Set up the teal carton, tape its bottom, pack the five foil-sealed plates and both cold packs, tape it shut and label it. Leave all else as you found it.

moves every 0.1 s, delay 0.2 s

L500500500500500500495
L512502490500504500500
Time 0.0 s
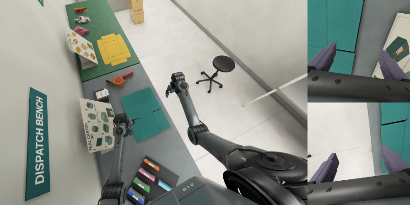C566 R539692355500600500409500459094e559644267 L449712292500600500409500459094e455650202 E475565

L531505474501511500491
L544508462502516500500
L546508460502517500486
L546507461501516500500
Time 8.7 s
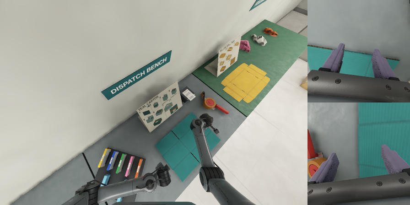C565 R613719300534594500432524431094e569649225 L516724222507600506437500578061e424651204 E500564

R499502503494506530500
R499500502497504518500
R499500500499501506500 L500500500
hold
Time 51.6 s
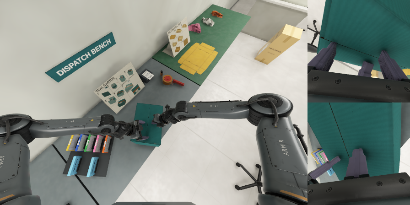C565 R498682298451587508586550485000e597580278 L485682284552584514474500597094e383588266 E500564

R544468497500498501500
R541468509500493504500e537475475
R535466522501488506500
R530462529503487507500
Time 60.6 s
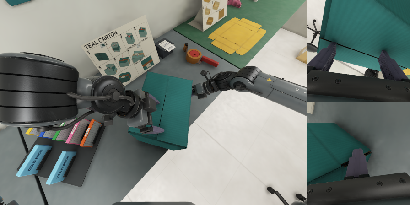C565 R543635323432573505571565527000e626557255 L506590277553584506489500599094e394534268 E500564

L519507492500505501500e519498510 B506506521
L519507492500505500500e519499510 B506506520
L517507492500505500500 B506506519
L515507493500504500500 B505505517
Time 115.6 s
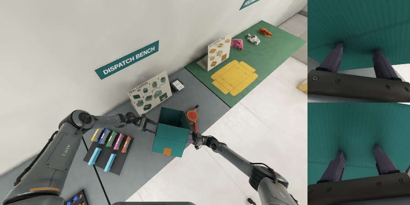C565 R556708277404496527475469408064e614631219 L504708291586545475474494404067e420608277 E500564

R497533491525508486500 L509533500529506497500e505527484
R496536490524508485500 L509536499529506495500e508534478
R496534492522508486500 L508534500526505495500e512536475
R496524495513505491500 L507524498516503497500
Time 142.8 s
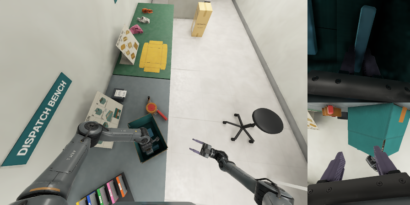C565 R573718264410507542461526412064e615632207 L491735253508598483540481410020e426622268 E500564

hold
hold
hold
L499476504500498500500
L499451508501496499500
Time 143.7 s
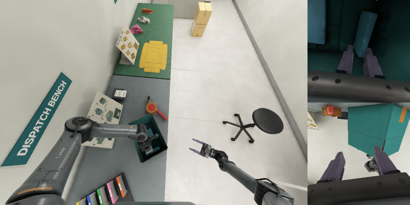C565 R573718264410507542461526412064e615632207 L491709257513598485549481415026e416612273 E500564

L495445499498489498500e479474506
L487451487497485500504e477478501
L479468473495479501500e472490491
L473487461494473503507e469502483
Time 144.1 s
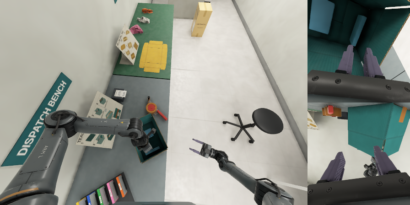C565 R573719264410507542461526412064e615633207 L489689255518597486562478424026e406601275 E500564

L469497454493471505500e470508479
L468502452493471505504e471509476
L467510453493472506500
L468516454494473508503
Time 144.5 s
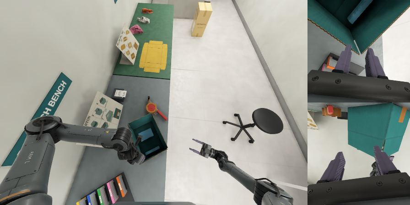C565 R573719264410507542461526412064e615633207 L474686234519597484591477464037e392604266 E500564

L470523457496474509500
L471530459497474509500
L472533461499473509500
L474532462502473509500
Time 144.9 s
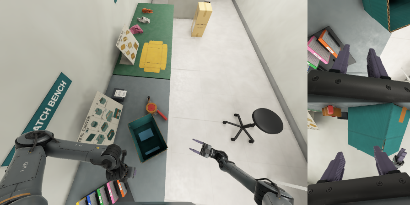C565 R573719264410507542461526412064e615633207 L460698215512598485599489506040e383611252 E500564

L478528467503476508500
L481524471504479507503e482503462
L483521475504482506500e486501469
L484519476504488504500
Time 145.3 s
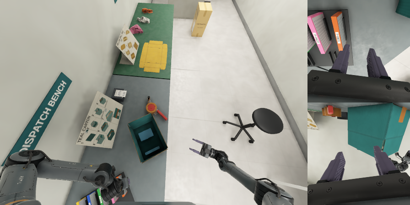C565 R573719264410507542461526412064e615633207 L450710201504600492592500540040e374616234 E500564

L486518479505495502500
L487518481505498501500
L490514487504498501500
L496506495
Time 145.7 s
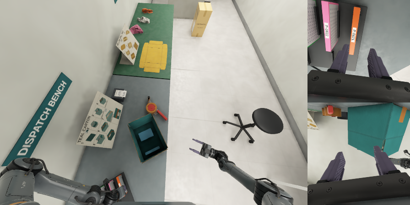C565 R573719264410507542461526412064e615633207 L444717192500600498588501547043e376618233 E500564

L499501500
hold
L501500500
L501506500
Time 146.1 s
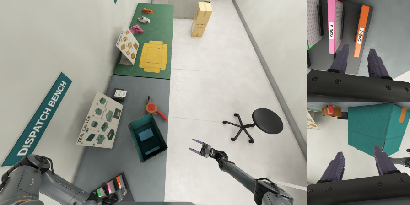C565 R573719264410507542461526412064e615633207 L443719190500600500588500548043e378620234 E500564

L500517500e499506488
L499525500500501500500e499508482
L499527499e501509482
L500523501e502508485
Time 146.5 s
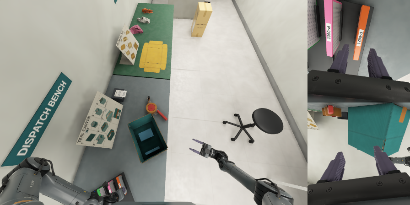C565 R573719264410507542461526412064e615633207 L443725190500600500588500548043e377622229 E500564

L500518500e502506488
L500511500500500500497e501504493
hold
hold
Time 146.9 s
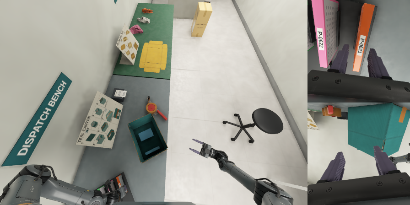C565 R573719264410507542461526412064e615633207 L443733190500600500588500547043e378625224 E500564

hold
L499500500500500500497
hold
L500500500500500500497
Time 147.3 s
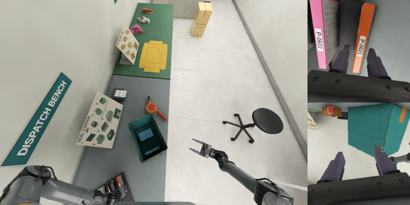C565 R573719264410507542461526412064e615633207 L442733191500600500588500547037e378625224 E500564

hold
L500500500500500500497
L500500500
L500500500500500500497
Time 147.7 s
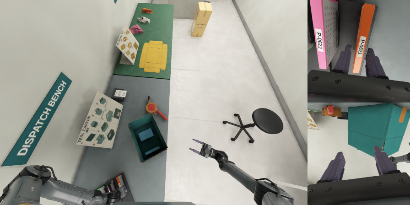C565 R573719264410507542461526412064e615633207 L443733191500600500588500547031e378625224 E500564

hold
L500500500500500500497
hold
L500500500500500500497
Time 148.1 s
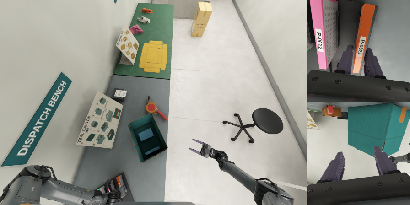C565 R573719264410507542461526412064e615633207 L443733191500600500588500547025e378625224 E500564

hold
L500500500500500500497
hold
L500500500500500500497
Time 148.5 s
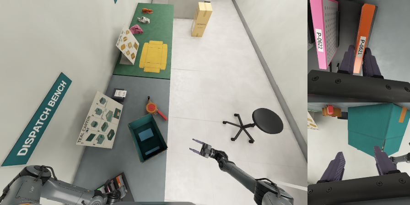C565 R573719264410507542461526412064e615633207 L443733191500600500588500547019e378625224 E500564

hold
L500500500500500500497
hold
hold
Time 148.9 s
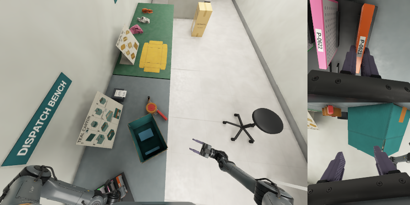C565 R573719264410507542461526412064e615633207 L443733191500600500588500547015e378625224 E500564

hold
L500494500
L500484500e492493496
L502476499497500499500
L505470499491500497500
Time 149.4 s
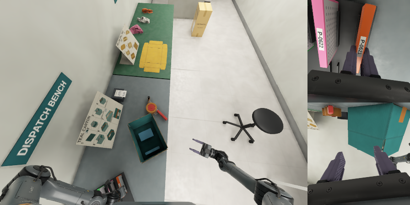C565 R573718264410507542461526412064e615633207 L443729190500600499588501547015e377623224 E500564

L507467501487501495500
L507467501485501495500e489482507
L508465502484501495500e500489525
L509463505483502495500e505492532
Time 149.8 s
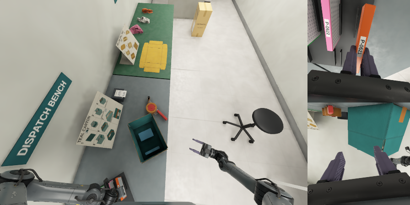C565 R573719263410507542461526412064e615633207 L445716190506598482589503546015e370615223 E500564

L509463506481503495500e507493530
L513462513481509493500e511493534
L517460524481517489500e517493541
L520463533483522486500e521493544
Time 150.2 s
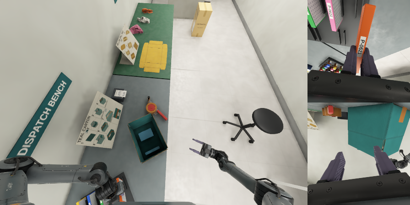C565 R573719263410507542461526412064e615633207 L450700194513589457592506538015e372611236 E500564

L521466537485524484500e525493544
L522466539487525482500e530483550
L521465541490525482500e535470556
L519464544494526482500e535461553
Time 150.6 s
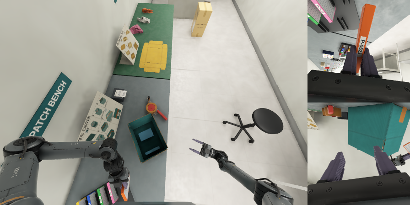C565 R573719263410507542461526412064e615633207 L459684209512573433599488504015e383606256 E500564

L518464544497526482500e537455547
L517466545501525482500e534456537
L516469547505525482500e531452529
L514476548509525483500e530453523
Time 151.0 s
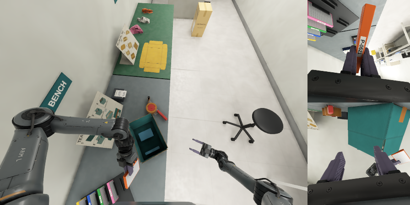C565 R573719264410507542461526412064e615633207 L468666232502569428583459463015e399588277 E500564

L513485551513525484500e527461516
L511494552515524485500e522470511
L511502552517522486500e517477507
L511509555521516491500e515482505
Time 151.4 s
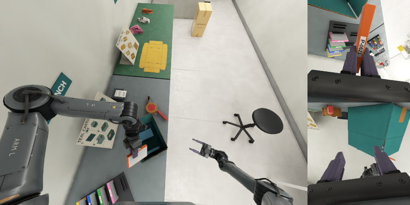C565 R573719264410507542461526412064e615633207 L473661251496581441555453432015e411570284 E500564

L511515560525508495500e512488503
L507528553527502497500e506499502
L502542542527499498500e501518500
L499553527523498498500
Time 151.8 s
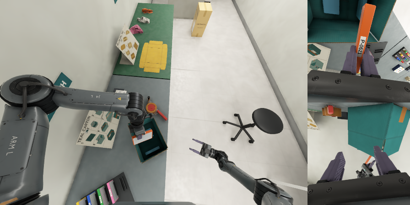C565 R573719264410507542461526412064e615633207 L478670278497598478539481410015e416565286 E500564

L496558515517498498500
L495560509510499499500
L495561507
L496561505
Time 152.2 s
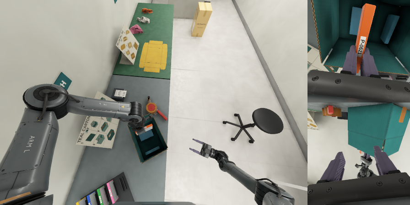C565 R573718264410507542461526412064e615632207 L477695286499600499540500408015e417579285 E500564

L497561503501499499500
L498561501e509546486
L499560499e512546484
L499545498
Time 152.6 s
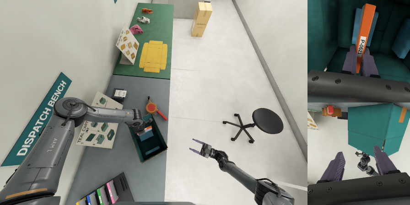C565 R573719264410507542461526412064e615633207 L476723288500600500540500409015e422598282 E500564

L500524498
L499513499
L499515498500499500505e502512494
L499516498e501514493
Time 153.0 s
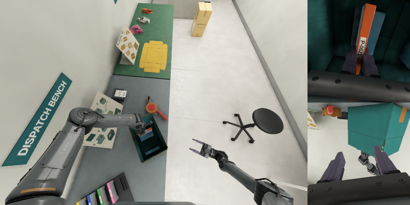C565 R573719264410507542461526412064e615633207 L476729288500600499540499408015e425606279 E500564

hold
hold
L499516496
hold
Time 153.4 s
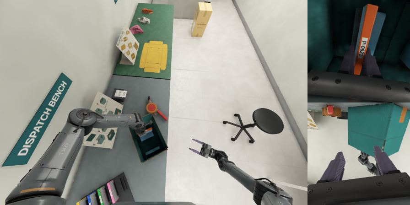C565 R573719264410507542461526412064e615633207 L476729288501600499540499408021e425607278 E500564

hold
L500491496501499501503
L501465494501499501513
L503446495
L503441495501500500510
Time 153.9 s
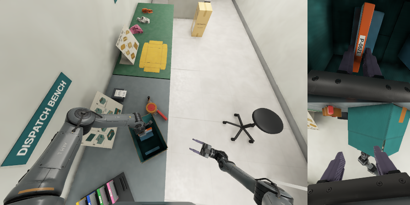C565 R573718263410507542461526412064e615632207 L476722286500600499541499409034e421602280 E500564

L505441493
L505442493499500501505
L504442494
L503441495e492465505
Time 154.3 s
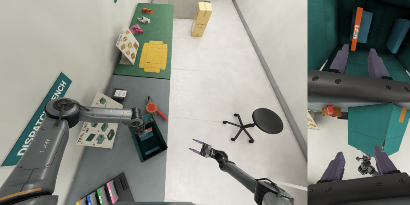C565 R573718264410507542461526412064e615632207 L478694284500600500540500408049e415588283 E500564

L501441497e494462504
L500441499e493460502
Re500500500 L500441499e496451501
L500446500e499447499
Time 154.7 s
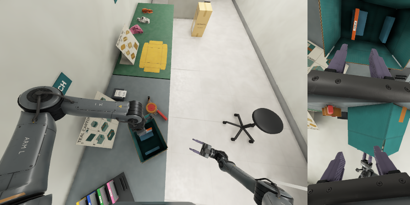C565 R573719264410507542461526412064e614633207 L479671283500600500540500408049e412573285 E500564

L500467499e500467498
Le499488499
L499500499
L499501500500500500500
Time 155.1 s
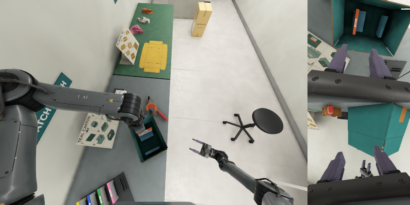C565 R573719264410507542461526412064e615633207 L479656283500600500540500409049e412558284 E500564

hold
B500499501
B498496507
L501500500 B495489517
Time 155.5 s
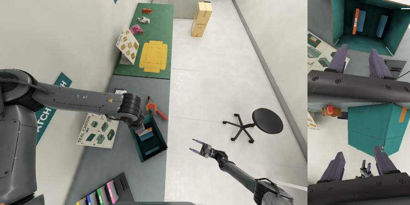C565 R573719264410507542461526412064e615633207 L479656283500600500540500409049e412558284 E500564

B492481529
B489474541
B486468551
B484462560
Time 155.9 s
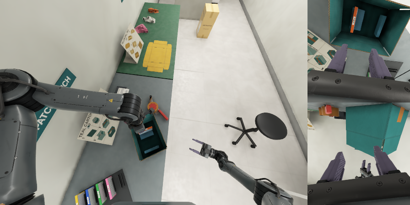C565 R573719264410507542461526412064e615633207 L479656283500600500540500409049e412558284 E500564

B483457566
B482454571
B482452574
B482452575
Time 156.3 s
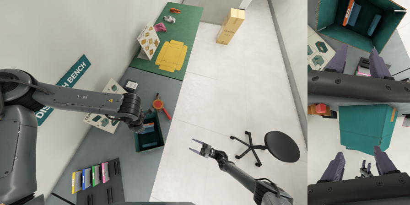C565 R573719264410507542461526412064e613633205 L479656283500600500540500409049e412558288 E500564

B482453574
B482455571
B483458565
B485463558
